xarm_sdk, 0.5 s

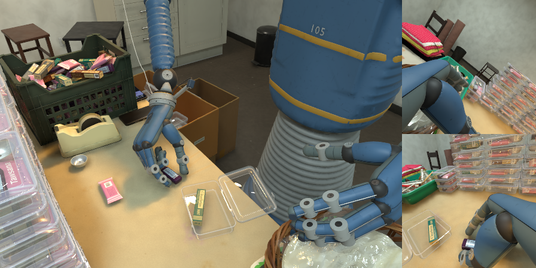R 699 -6 25, -12 60 -79, 98 18 -1, 25, tips 28 39 198, 34 111 200, 6 70 120, -18 65 106. L 603 377 262, 50 -77 -40, -83 -56 4, 154, tips 26 17 196, 37 -167 199, 7 -168 200, -22 -169 194. Camera 1022 618 703, -45 -66 -60, -82 57 0
right.set_servo_cartesian([699.0, -5.8, 24.7, -179.5, -37.6, 100.2])
right.set_gripper_position(139)
right.move_thumb(27.6, 39.4, 198.0)
right.move_index(34.0, 111.0, 199.9)
right.move_middle(5.7, 70.1, 120.0)
right.move_ring(-18.3, 64.6, 106.1)
left.set_servo_cartesian([603.2, 377.1, 262.0, 173.9, -66.1, -50.3])
left.set_gripper_position(850)
left.move_thumb(26.4, 17.3, 196.4)
left.move_index(37.1, -167.0, 198.5)
left.move_middle(7.0, -167.6, 199.6)
left.move_ring(-22.1, -168.6, 193.7)

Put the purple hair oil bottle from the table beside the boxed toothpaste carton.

right.set_servo_cartesian([698.7, -5.3, 23.3, -179.8, -37.6, 100.2])
right.set_gripper_position(40)
right.move_thumb(26.8, 52.6, 198.3)
right.move_index(36.1, 99.4, 200.1)
right.move_middle(3.6, 69.9, 119.7)
right.move_ring(-18.3, 64.6, 106.2)
left.set_servo_cartesian([603.4, 377.3, 261.8, 174.1, -66.1, -50.4])
